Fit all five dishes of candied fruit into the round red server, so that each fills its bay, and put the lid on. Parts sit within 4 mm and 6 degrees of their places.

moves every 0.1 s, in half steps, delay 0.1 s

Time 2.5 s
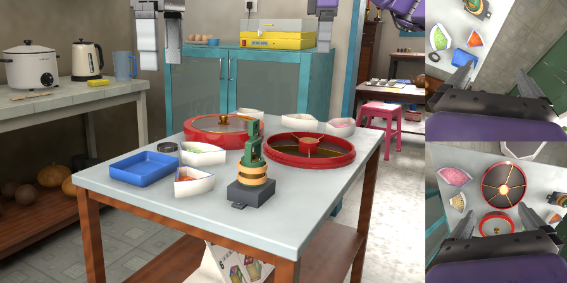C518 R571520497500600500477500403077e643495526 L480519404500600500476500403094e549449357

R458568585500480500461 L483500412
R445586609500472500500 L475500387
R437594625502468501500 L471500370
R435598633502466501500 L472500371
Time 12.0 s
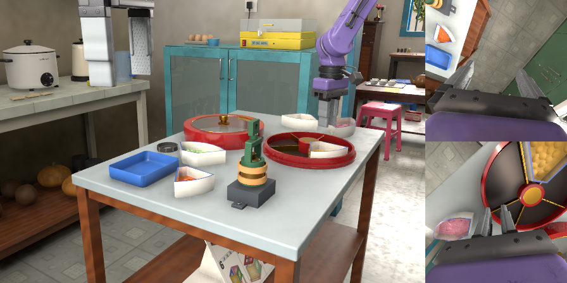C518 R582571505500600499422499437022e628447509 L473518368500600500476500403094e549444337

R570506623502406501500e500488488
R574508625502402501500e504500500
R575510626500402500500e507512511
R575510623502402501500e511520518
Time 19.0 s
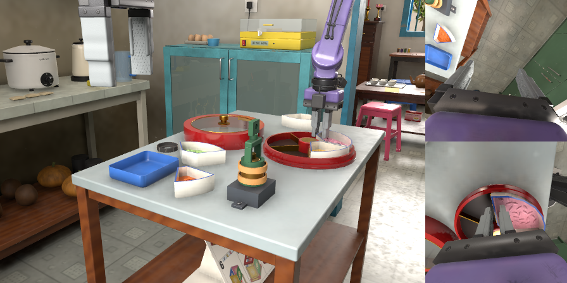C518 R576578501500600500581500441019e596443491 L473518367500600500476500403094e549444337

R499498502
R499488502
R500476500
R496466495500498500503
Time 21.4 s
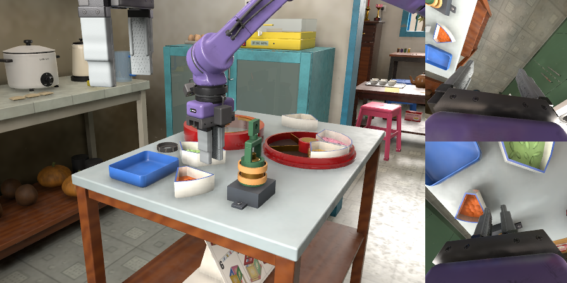C518 R498573439501600500570499571022e562471465 L473519367500600500476500403094e549444337

hold
hold
hold
hold
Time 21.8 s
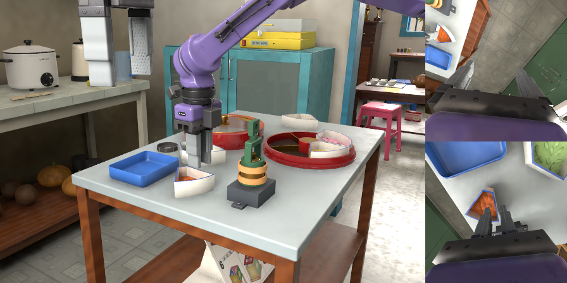C518 R494573435501600500564500577022e561476462 L473518368500600500476500403094e549444337

R499510502501502503500
R499522502
R499532502
R499532502502500501500
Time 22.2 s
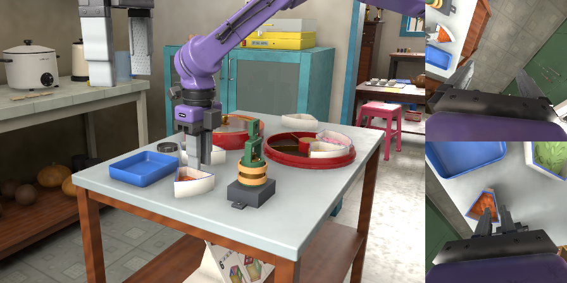C518 R494575435500600500564500577022e561476462 L473518367500600500476500403094e549444337

R499524502
R500516500500500500478
R503508499500500500500
hold
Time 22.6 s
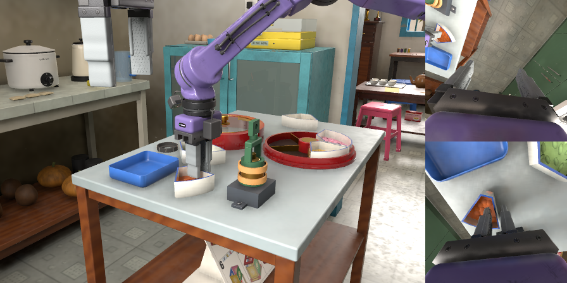C518 R493579436500600500564500577018e560479461 L473519367500600500476500403094e549444337

hold
R502498501500502500500
R508484507500510500500
R516466516500524500500
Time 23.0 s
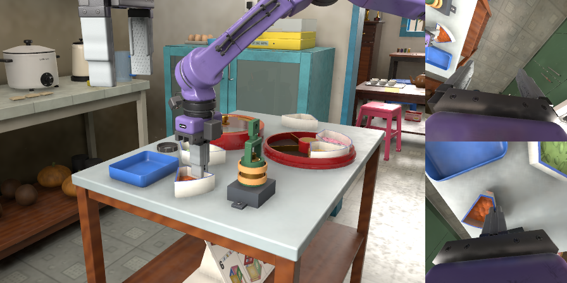C518 R494580436500600500565500576002e560479461 L473519367500600500476500403094e549444337

R532440532500550500500
R547426547500574500500
R562438561500594500500
R568460567498606499500
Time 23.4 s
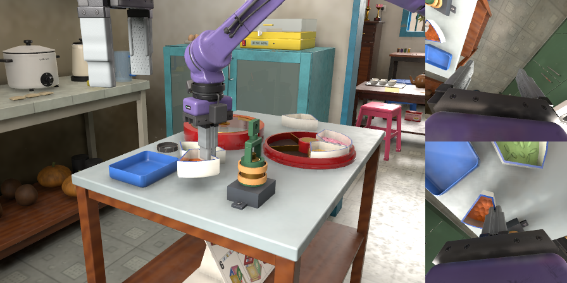C518 R499570441499600501585501553002e563469464 L473519367500600500476500403094e549444337

R572484571498612499500
R571494573498612499500
R571498573500612500500
R572500571500612500500
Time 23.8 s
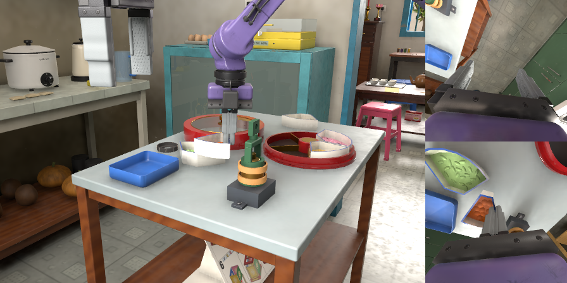C518 R511567453499600500600501490002e571455466 L473519368500600500476500403094e549444337

R572500571500612500500
R572500571500612500500e527464485
R572500571500612500500e526468487
R570500570500612500500e523472488
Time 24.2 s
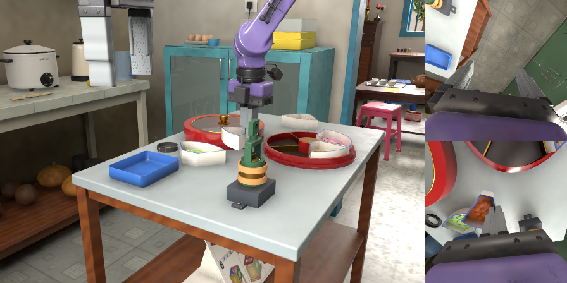C518 R524567466499600500572501430002e576448465 L473518367500600500476500403094e549444337

R570500570498612499500e522476494
R570500570498612499500e520480498
R571500573500610500500
R572500571500610500500
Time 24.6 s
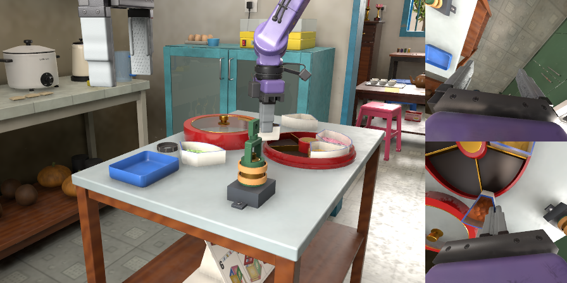C518 R536567478499600500512500401002e580443464 L473519367500600500476500403094e549444337

R572500571500610500500
R572500571500612500500
R570500570500612500500
R570500570500610500500
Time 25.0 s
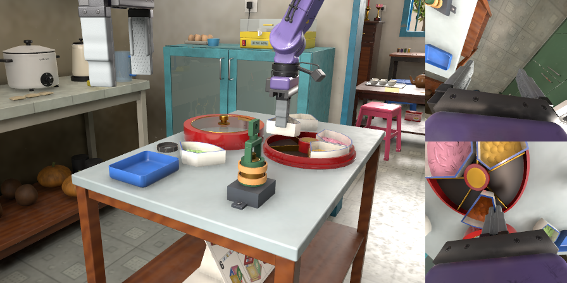C518 R548568491499600500448499415002e583441465 L473518368500600500476500403094e549444337

R568500567498606499500
R562500561498596499500
R549500547501574498500
R532500532501550498500
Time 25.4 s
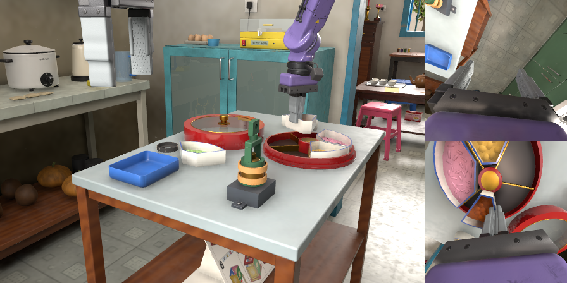C518 R559568502499600499408499461002e585440469 L473518368500600500476500403094e549444337

R516500516501528498500
R508500507500512500500
hold
hold
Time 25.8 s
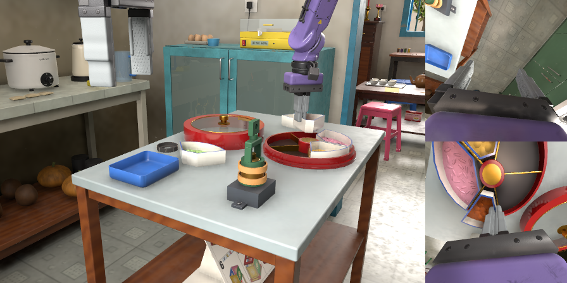C518 R562568505499600500402499478002e585440470 L473519367500600500476500403094e549444337

R500498500
hold
R498502499501500498500
R498508499
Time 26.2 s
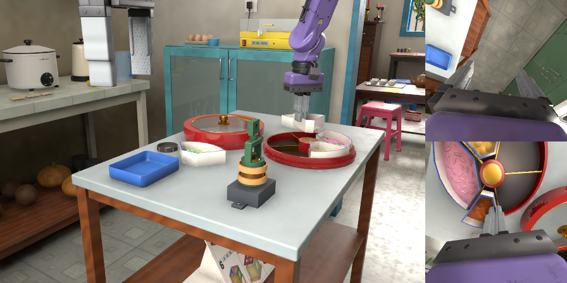C518 R562568505499600500403499478002e585440470 L473518368500600500476500403094e549444337

R499512497499498497500
R498512499
R500512500
R500512500
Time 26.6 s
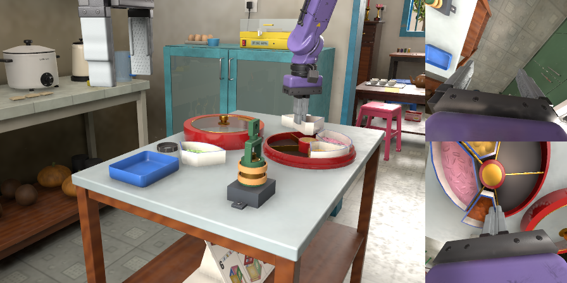C518 R562570505501600500403500477002e584441470 L473519368500600500476500403094e549444337

R501512498
R501512498
R500510500
R502510501
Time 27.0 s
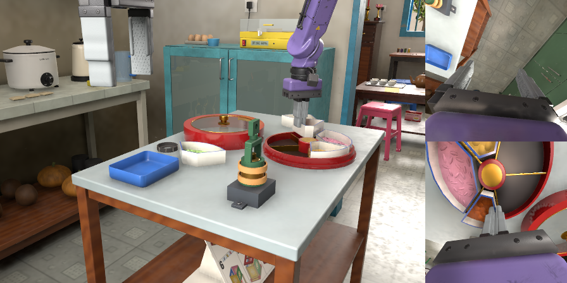C518 R562572505500600500403500477002e583443472 L473518368500600500476500403094e549444337

R501510503
R502512501
R500512500
R501512498
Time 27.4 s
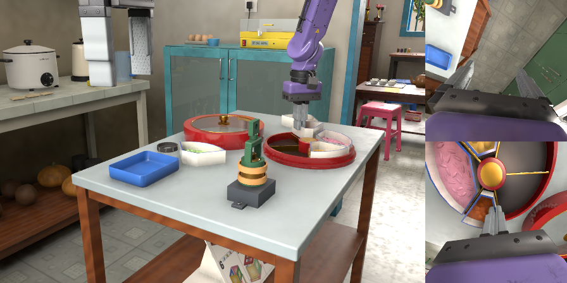C518 R562574505500600500403500477002e582444473 L473518368500600500476500403094e549444337

R500512500
R500512500
R500512500
R500510500
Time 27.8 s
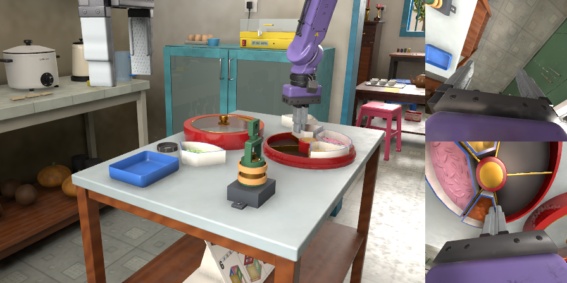C518 R562576505500600500403500477002e581445475 L473518368500600500476500403094e549444337

R500510500
hold
R501504498
hold
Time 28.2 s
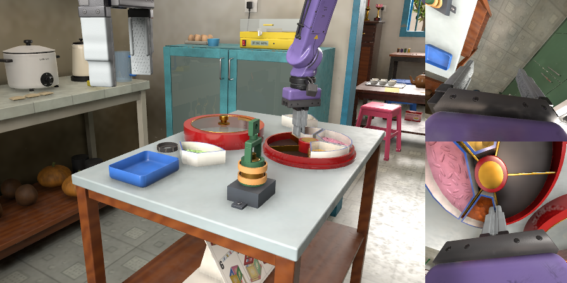C518 R562578505500600500403500477002e580447476 L473518368500600500476500403094e549444337

hold
hold
R500500500
R500500500500500500517
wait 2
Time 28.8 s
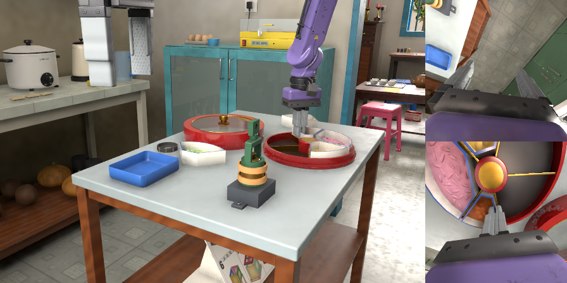C518 R562578505500600500403500477016e581447476 L473518368500600500476500403094e549444337

hold
R500498500
R500486500
R501472503500500500503
R502462508500496500500
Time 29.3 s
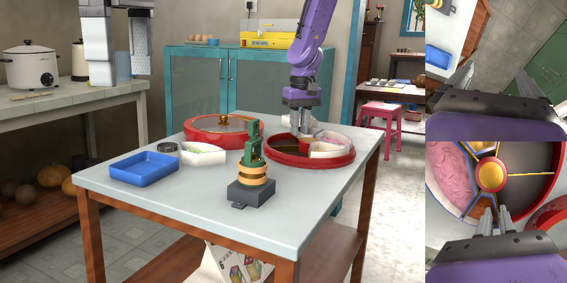C518 R562577505500600500403500477021e581446476 L473519368500600500476500403094e549444337

R506464522500488500500
R511476553500472500500
R518492586500456500500
R524502622500438500500e525520581
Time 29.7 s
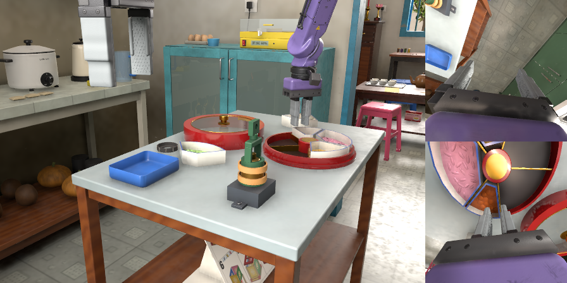C518 R563572510500600500405500467022e584443475 L473518367500600500476500403094e549444337

R530506641500428500500e533530595
R532508645500426500500
R529506634502430501500
R524504603503446499500
